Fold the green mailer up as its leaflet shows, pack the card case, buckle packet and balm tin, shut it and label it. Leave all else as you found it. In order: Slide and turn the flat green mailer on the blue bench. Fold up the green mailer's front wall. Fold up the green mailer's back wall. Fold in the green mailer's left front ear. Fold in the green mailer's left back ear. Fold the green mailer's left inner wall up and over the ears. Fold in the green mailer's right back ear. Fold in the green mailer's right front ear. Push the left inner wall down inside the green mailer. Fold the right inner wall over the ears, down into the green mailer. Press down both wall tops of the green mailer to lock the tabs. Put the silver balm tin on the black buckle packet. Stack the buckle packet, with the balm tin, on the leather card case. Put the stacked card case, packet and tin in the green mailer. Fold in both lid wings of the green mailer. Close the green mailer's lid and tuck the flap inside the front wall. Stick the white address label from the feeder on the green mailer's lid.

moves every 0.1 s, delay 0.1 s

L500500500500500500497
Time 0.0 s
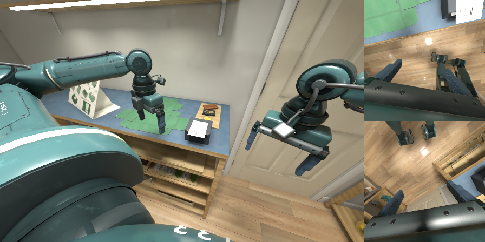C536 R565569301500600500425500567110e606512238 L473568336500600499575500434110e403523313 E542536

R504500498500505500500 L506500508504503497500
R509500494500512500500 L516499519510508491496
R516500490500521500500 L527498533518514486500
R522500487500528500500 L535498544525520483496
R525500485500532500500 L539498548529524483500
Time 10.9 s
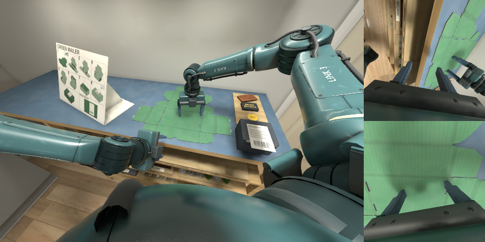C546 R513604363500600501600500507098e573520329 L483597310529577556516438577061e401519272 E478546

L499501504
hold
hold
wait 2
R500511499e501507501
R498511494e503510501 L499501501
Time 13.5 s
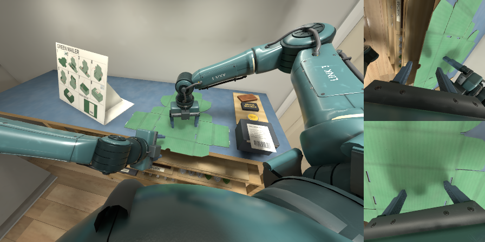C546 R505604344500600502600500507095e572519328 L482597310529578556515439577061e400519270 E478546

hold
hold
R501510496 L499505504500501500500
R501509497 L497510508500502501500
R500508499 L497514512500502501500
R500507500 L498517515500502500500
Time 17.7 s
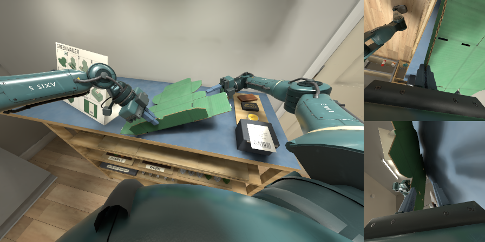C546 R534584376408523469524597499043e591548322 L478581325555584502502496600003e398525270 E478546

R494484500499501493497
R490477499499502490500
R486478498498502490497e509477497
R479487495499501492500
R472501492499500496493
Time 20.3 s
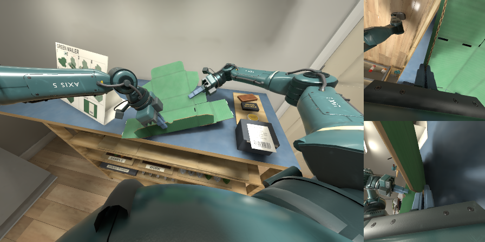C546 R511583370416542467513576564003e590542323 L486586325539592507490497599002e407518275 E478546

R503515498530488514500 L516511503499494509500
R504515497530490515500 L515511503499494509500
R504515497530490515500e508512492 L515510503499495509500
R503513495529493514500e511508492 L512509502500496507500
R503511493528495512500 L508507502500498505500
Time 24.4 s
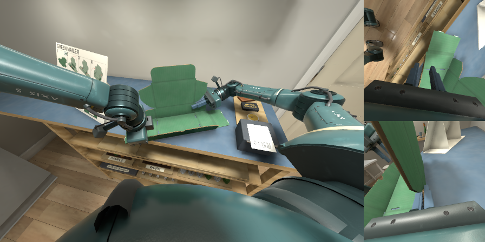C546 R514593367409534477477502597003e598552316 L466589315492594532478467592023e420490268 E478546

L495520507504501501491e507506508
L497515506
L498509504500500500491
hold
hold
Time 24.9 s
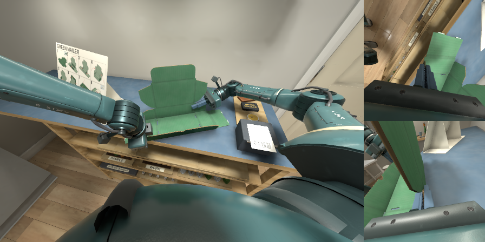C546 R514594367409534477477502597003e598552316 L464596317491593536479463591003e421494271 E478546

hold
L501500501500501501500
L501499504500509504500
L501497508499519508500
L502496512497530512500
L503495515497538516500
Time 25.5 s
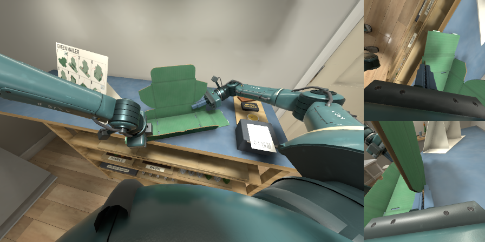C546 R514594367409534477476502597003e598552317 L464595319491593536494463593002e422494271 E478546

L505496516497541517500
L508496514496542517500
L510498512496543517500
L512499510496543517500e510503505
L513501508496543517500
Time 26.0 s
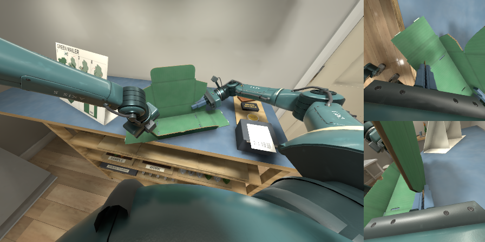C546 R514594367409534477476502597003e598552317 L467592327491593537566478572002e425495273 E478546

L514502505495544518500
L514504502495544518500
L515505500495544518500
L515506497495544518500
L514508494494543518500
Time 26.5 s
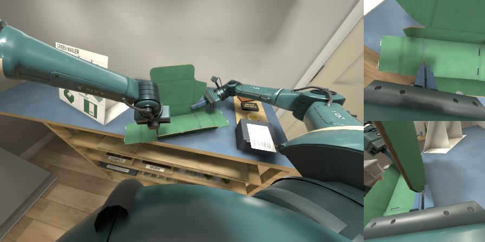C546 R514593366409534476476503597003e597552317 L476591331491592538600508505002e431497276 E478546

L512509491494543518500e509503504
L510509489495542517500
L506508490495533514500
L503506492496522510500
L500504495497511505500
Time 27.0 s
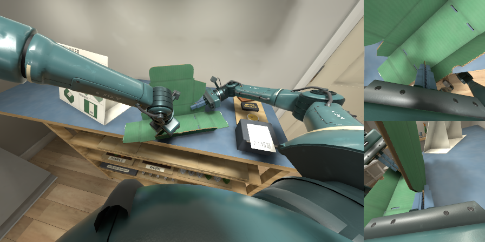C546 R513593366409534477476503597003e598552317 L484593328491592538572532438002e436498278 E478546

hold
hold
hold
hold
L496502498498498499500
L493501500499490496500
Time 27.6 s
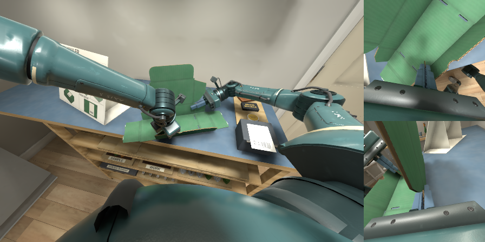C546 R513593366409534477476503597003e598552317 L485594328491592538564534431002e437499279 E478546

L489499502500479491500
L485499504501467487500
L482499504501459483500e489497496
L480500501501455482500
L479501499501455482513
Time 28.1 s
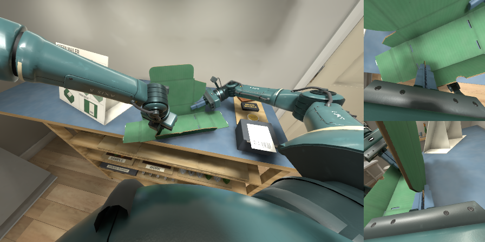C546 R513593366409533477476503597003e598552317 L479592331492592538595519474002e433498278 E478546

L481500496501460484500
L484496494501467486521
L488480494502480488500
L487470496502492488495e469485478
L473475509504499480500e444501473
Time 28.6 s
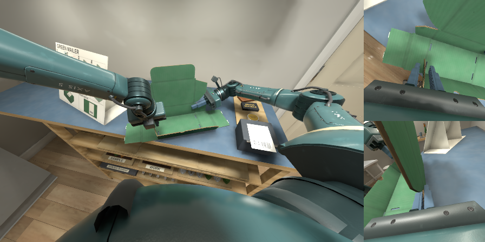C546 R514593367409533477476502597003e598552316 L471586328495592538595494529024e426494273 E478546

L460489525507501470485e423528471
L455503535509502466500
L461511540509502467493
L472517543508502471500
L480522544508501475500
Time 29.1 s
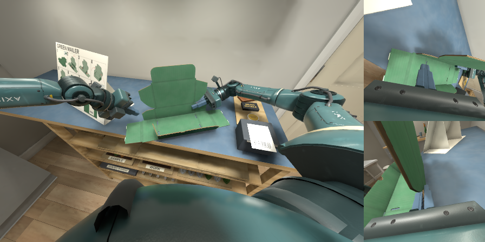C546 R514593367409533477476502597003e598552316 L454584343542576549578442523000e392512260 E478546

L494525536506500482500e499562508
L512527524
L524519506500500502500
L523511485497499509500
L521502475498499513500
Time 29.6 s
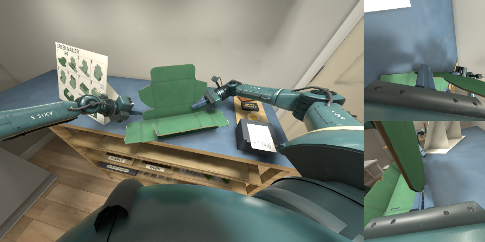C546 R514593367409533477476502597003e598552316 L455595355554565553567428519000e391537263 E478546

L523500475499500515500
R500502501500500500500 L525500480499501516500
L522500487499501516500e572433519
L518501494500500514500e553464513
L517502498500500513500e527491509
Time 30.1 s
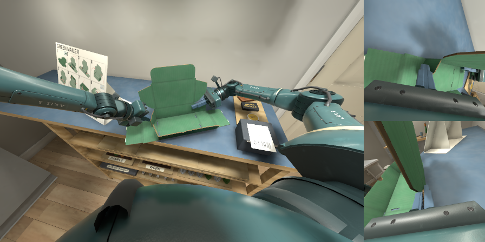C546 R514593367409534476475502597003e597552317 L465595345534578552584449521000e413502272 E478546

L518501501501500513500e517501508
L521500509501501516500e526504512
L525500519501502520500e535510517
L522500521501502518500e529515516
L514501517500501512500e517517512
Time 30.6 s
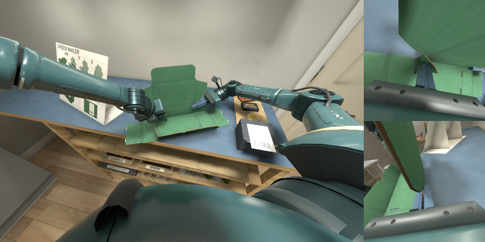C546 R514594367409533476476502597003e597552317 L476596350511584553595476519000e428502278 E478546

L505500511500500506500e507512507
L502500505
L500500502
hold
hold
hold
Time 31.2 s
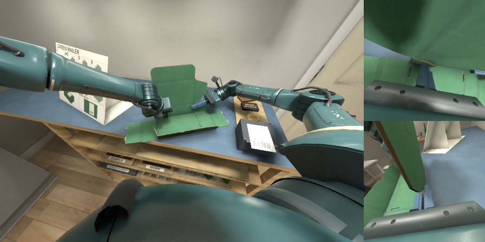C546 R514594367409534477476502597003e597552317 L478596353504585553597484518000e432506282 E478546

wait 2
L496498493500500497500e486499496
L490494483500500492500e468499491
L481489474500499487500e452496482
L474485470500498483500
L468482471499498481500e434503464
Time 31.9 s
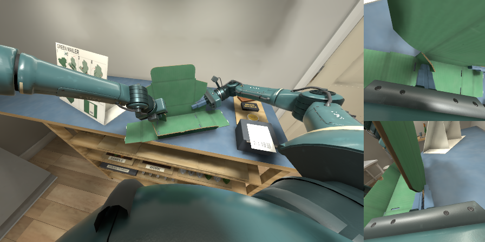C546 R514594367409533477476502597003e597552317 L474594347513584553595474519000e420505277 E478546

L463481475498499481500e436509459
L473487485498499487500e458509470
L489494494e484503487
hold
hold
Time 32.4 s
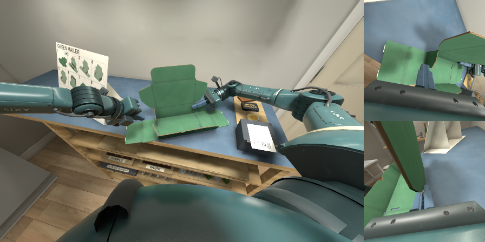C546 R514594367409533477476502597003e598552317 L461586336532579553584451522000e396507262 E478546

hold
R501498500 L487500502504498499500
R501493500 L473500504508496499500
R500486500 L458499505512494498500
R500482500 L450500505514492497500
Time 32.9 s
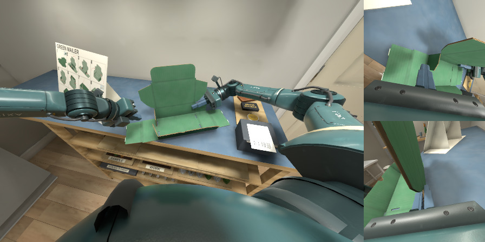C546 R514592367409534477476502597003e598552316 L456586337531576558583449521000e392509258 E478546

R500480501 L449508501513493494500
R500481501 L454518498509496493500
R500486501 L468531497505498494500
R500491500 L485538498502499496500
R500496500 L505527501501500497500
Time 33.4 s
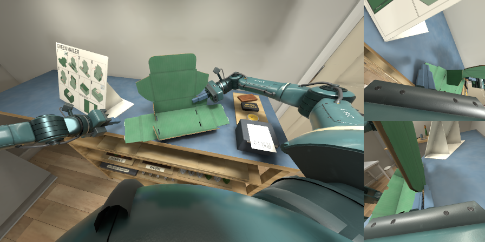C546 R514583367409534477476502597003e600548316 L433593337531560573576438518000e377528242 E478546

L518508505
L520493505
R501501500 L516486503
R499506499 L518479503500500499500
R497513498 L524474505500501498500
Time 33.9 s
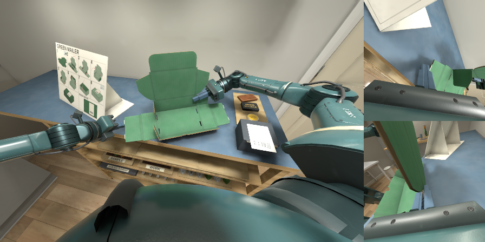C546 R515582367409534477477502597003e600548315 L438597339532559574575436518000e378536244 E478546

R495521497 L530474507501501496500
R497526498 L529477507501500494510
R497522498 L527483506501500494509
R497515498 L525485505502501494519
R498508499 L519489504502501495500
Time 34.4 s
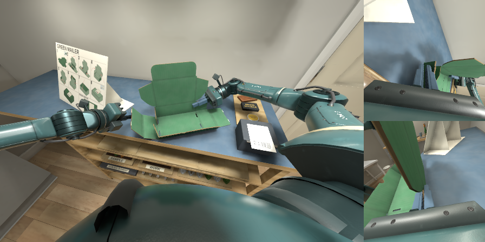C546 R515592367409534477476502597003e598552316 L451585342536556575570431518008e381533250 E478546

L514492503501500496520
L508496502
L504500501501500498518
L505501501501500497500
L508501502500500497518
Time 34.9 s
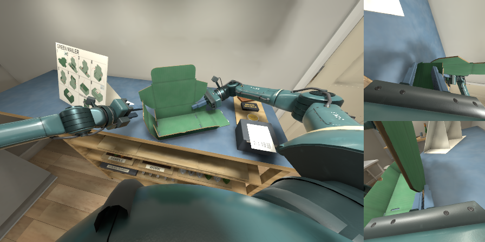C546 R514594367409533476476502597003e597553316 L457582343539552576566426516041e382535252 E478546

R500502501 L513502503500501498500
L517502504501500499509
L523507505499500505500
L526511506497500513493
L527513507494500524500
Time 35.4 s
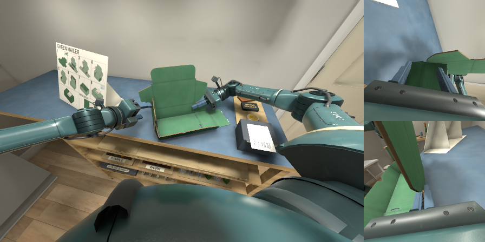C546 R515594367409534476476502597003e598553317 L465583345540551576565426516064e386539258 E478546

L522513505492500532490
L517513503491500536500
L513515502491500536495
L509513501493500528500
L499514499494500520500e532486513
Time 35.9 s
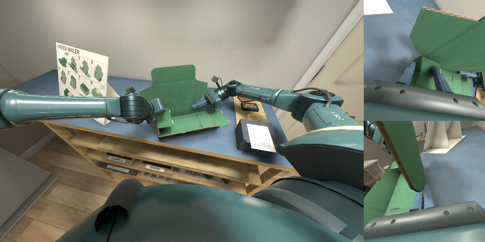C546 R515594367409533476476502597003e597553317 L475588348505573568594472522045e409524278 E478546

L498515499495500511500e518495507
hold
hold
hold
hold
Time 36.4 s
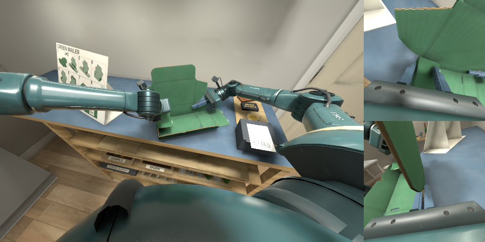C546 R515593367409533477476502597003e597553317 L475587348493574567597489523044e417519281 E478546

hold
hold
R499502502495500499510 L499514499
R499501504490500497517 L499512499
R501499507487499496500 L499511499
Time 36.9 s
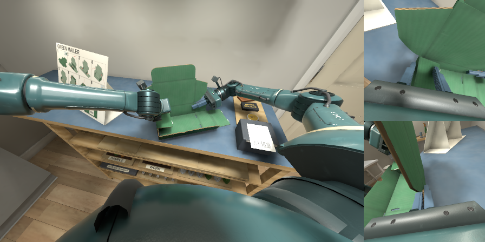C546 R515594368409534476476505597005e597553317 L475587348493574567597489523044e417519281 E478546

R506497510486499495518 L499510499
R513495511489499494500 L499509499
R520494510495499492507e496487505
R528502502501500484500
R531510494504503475500
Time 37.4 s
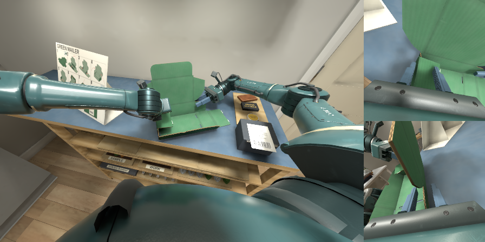C546 R520591371413537468476526594035e591551321 L475587348492575566597490523044e418519281 E478546

R522510488505510470500
R509504484505516470500
R499500482504521472500
R494498482503524474500
R488498483501528479500
